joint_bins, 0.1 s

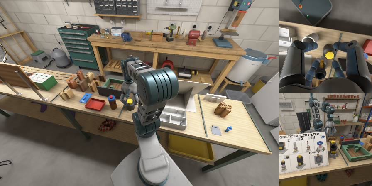R joints 21 -10 -18 132 0 66 -17, 443 -106 165, 1 0 -100, 99 10 1, 72, tips 0 -45 157, 46 0 158, 0 45 158, -46 0 158. Torso joints 588. Base. Camera 7 117 712, 59 -40 -71, -56 -83 0

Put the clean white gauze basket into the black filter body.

135 130 118 136 131 131 125 115 128 128 128 128 128 128 128 128 128 128 128 128 128 128 128 128
